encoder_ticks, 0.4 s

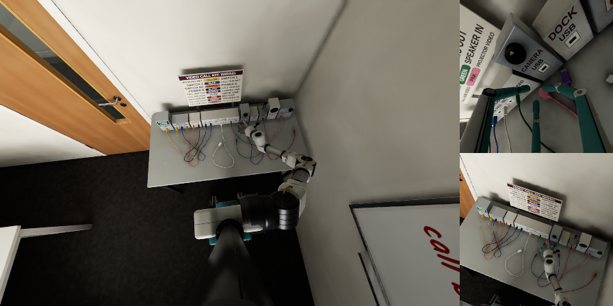R joints 40 44 -82 75 -26 -14 -85, 719 -190 45, 77 30 -56, -52 -20 -83, 32, tips 0 -23 200, 20 11 199, -20 11 199. Torso joints 484. Base. Camera 33 -16 1203, 36 -4 -93, -13 -99 0
2508,2547,1118,2898,1750,1894,1082,32,0,-23,200,20,11,199,-20,11,199,484,0,0,2048

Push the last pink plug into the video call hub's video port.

2468,2496,1175,2816,1704,1927,1083,33,0,-23,200,20,11,199,-21,10,199,484,0,0,2048
